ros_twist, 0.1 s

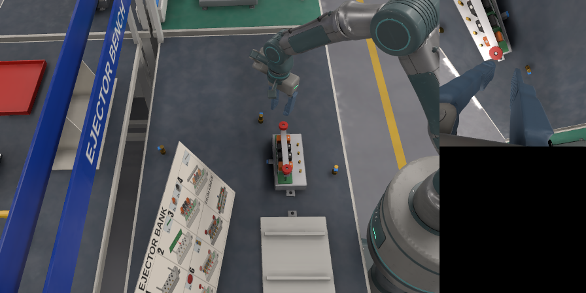R 508 -297 157, 1 0 -100, 90 -44 0, 34. Base. Camera 469 581 1227, 15 -54 -83, -98 -18 -6

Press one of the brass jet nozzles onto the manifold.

twist: {linear: {x: 0.061, y: -0.046, z: 0.004}, angular: {x: -0.09, y: -0.02, z: 1.89}}
gripper: {position: 0.034}
cmd_vel: {linear: {x: 0.000, y: 0.000}, angular: {z: 0.00}}
